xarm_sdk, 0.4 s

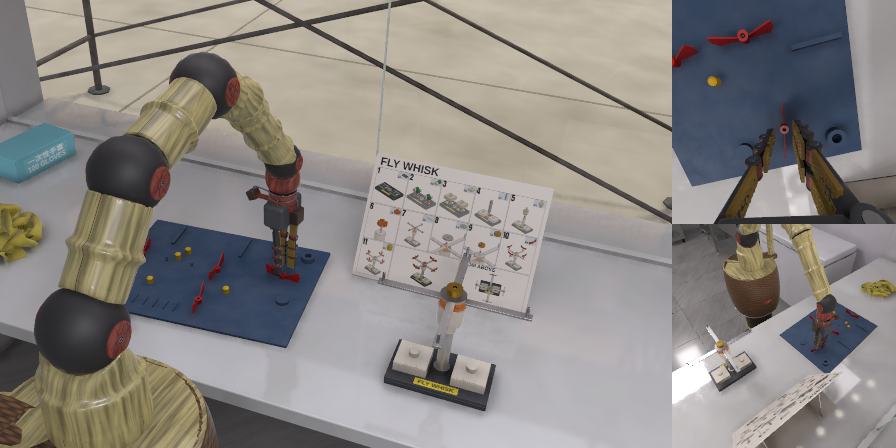R 701 6 54, 0 0 -100, 100 -8 0, 28. Base. Camera -560 -587 1094, 78 29 -55, 37 -93 4
arm.set_servo_cartesian([701.0, 5.5, 54.5, 180.0, 0.0, 85.5])
arm.set_gripper_position(180)
base.move(0.0, 0.0, 0.0)

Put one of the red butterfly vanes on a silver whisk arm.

arm.set_servo_cartesian([701.8, 4.8, 30.3, 179.9, 0.0, 85.4])
base.move(0.0, -0.1, 0.0)
